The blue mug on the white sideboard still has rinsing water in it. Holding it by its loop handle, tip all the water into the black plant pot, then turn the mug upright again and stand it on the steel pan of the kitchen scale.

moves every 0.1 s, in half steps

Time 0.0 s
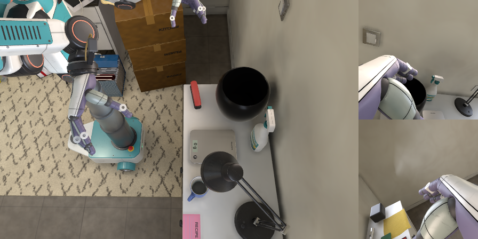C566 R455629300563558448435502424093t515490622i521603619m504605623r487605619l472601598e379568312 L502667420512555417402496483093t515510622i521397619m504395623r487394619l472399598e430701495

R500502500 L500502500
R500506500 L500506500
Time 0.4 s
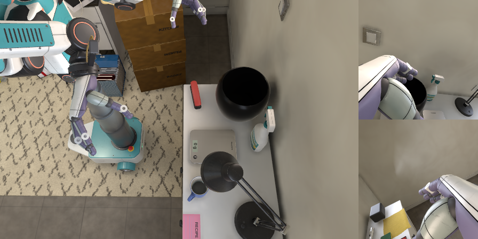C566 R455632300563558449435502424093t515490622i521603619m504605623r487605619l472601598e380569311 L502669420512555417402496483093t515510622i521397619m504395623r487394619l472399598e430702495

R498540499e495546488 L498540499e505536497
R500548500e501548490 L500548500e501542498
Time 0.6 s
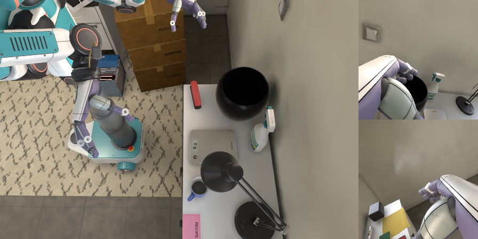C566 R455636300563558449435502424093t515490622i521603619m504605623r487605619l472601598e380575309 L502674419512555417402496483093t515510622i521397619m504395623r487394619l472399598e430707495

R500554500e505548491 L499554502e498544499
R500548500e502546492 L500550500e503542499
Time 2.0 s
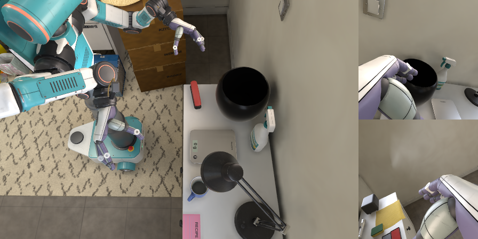C566 R455668300563558448435502424093t515490622i521603619m504605623r487605619l472601598e381610305 L502706420512555417402496483093t515510622i521397619m504395623r487394619l472399598e430740494

R498516499e490530497 L498514499e516518497
hold
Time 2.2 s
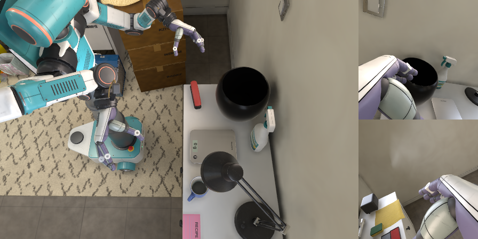C566 R455669300563558449435502424093t515490622i521603619m504605623r487605619l472601598e380614304 L502707420512555417402496483093t515510622i521397619m504395623r487394619l472399598e431743494

hold
hold
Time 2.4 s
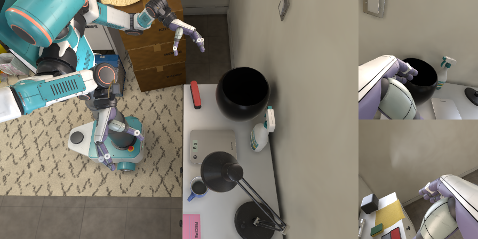C566 R455669300563558448435502424093t515490622i521603619m504605623r487605619l472601598e380614304 L502707420512555417402496483093t515510622i521397619m504395623r487394619l472399598e431743494

hold
hold
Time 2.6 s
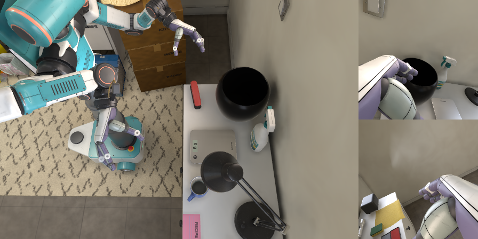C566 R455669300563558448435502424093t515490622i521603619m504605623r487605619l472601598e380614304 L502707420512555417402496483093t515510622i521397619m504395623r487394619l472399598e431743494

R500508500506506502500t500503500i500497501m500497500r500497500l500498501 L499504502
R502514501512514502500t500507500i500494502m500493500r500493500l500495503 L498502506
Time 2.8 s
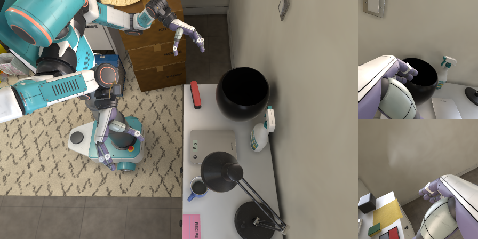C566 R455670300561560448433504426093t515492622i521602619m504604623r487604620l472601599e381614304 L502707420512555417402496483093t515510622i521397619m504395623r487394619l472399598e431743494

R506520502518524504500t500510500i500491503m500490500r500490500l500493504 L497500510
R508524502523530505500t500511500i500490503m500489500r500489500l500494503 L496500513
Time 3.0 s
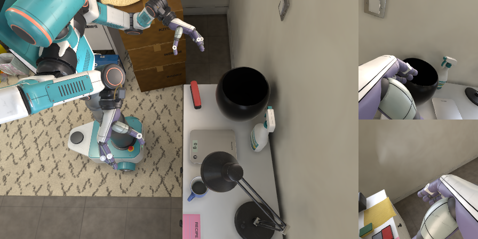C566 R456672301554565447426508434084t515498622i521596621m504597623r488597620l472596601e385614304 L502707421512555417402496483093t515510622i521397619m504395623r487394619l472399598e431743495

R510530503530538505500t500511500i500489502m500489500r500489500l501493503 L494500517
R510536501535544507500t500511500i500489501m500489500r500489500l501492503 L492500518
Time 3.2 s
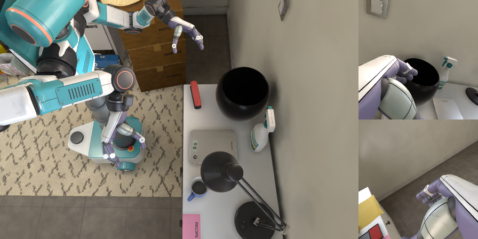C566 R456676301545573448416514447071t515504622i521590623m504591623r488590620l472592603e390614305 L501706423512555417402496483093t515510622i521397619m504395623r487394619l472399598e430743496

R510538501537548510500t500510500i500489501m500488500r500489500l501491503 L491498522
R511538499537548510500t500508500i500490500m500488500r500489500l500491503 L492498525
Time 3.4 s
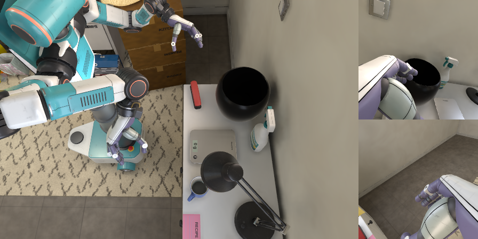C566 R457680301532581451407516466058t515511622i521583623m504583623r488584620l473587605e395615304 L500706426512555417402496483093t515510622i521397619m504395623r487394619l472399598e429742498

R511536499537548510500t500506500i500489500m500488500r500489500l500491502 L490498526
R511536499537548510500t500505500i500489500m500489500r500489500l500492502 L489496528
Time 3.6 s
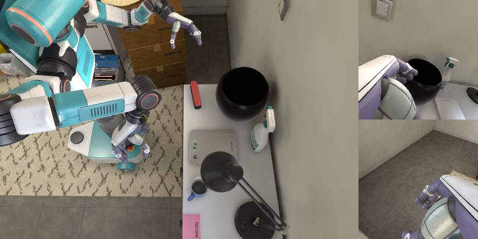C566 R458684301520589459402516486047t515514622i521577623m504576623r488577620l472581606e400617303 L499705429512555417402496483093t515510622i521397619m504395623r487394619l472399598e427742500

R511538497535548509500t500505500i500489500m500489500r500489500l500491502 L488496530
R509538497535548509500t500507500i500495500m500495500r500494500l500492501 L490498532
